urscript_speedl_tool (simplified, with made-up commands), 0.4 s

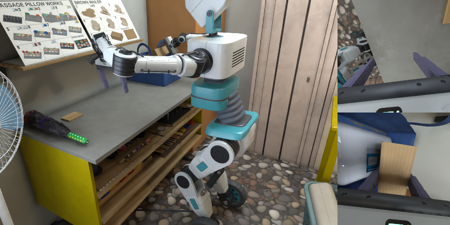R -91 415 2029, -73 53 43, -45 -85 28, 71. L -278 424 1242, 13 97 22, -86 0 51, 120. Base. Camera 624, -1 42 91, 100 2 0

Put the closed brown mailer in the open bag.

right: speedl(in_tool([-0.001, 0.019, 0.025, 0.01, -0.01, -0.02]), a=5)
right: rq_move(56)
left: speedl(in_tool([0.000, 0.000, 0.000, 0.00, 0.00, 0.00]), a=5)
left: rq_move(16)
set_base([0.000, 0.000, 0.000])
